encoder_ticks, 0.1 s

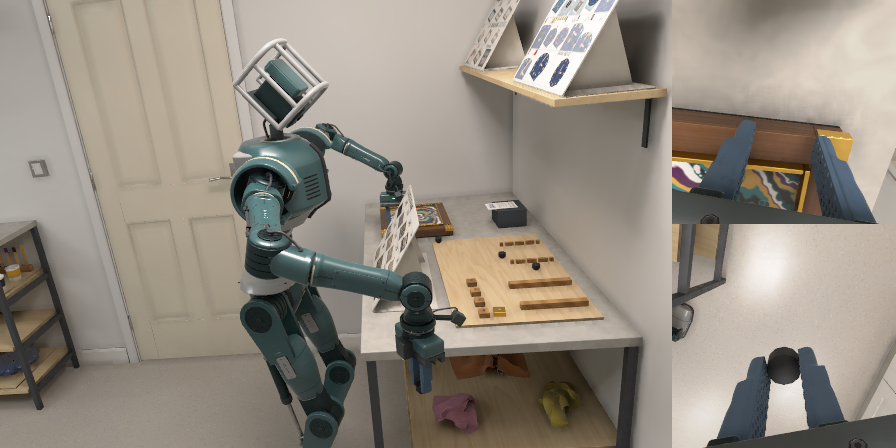R joints 66 73 -82 77 -93 74 -33, 438 -525 91, 0 0 -100, 59 -81 0, 23. L joints 75 96 -102 110 -98 64 107, 295 485 78, 0 -1 -100, -100 -3 0, 44. Torso joints 467. Base. Camera 516 -1442 770, -22 92 -33, 98 20 -11
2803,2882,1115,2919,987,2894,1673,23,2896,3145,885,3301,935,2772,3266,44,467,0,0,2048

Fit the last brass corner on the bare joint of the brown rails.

2803,2883,1115,2918,988,2894,1672,14,2905,3014,926,3219,941,2823,3231,44,467,0,0,2048
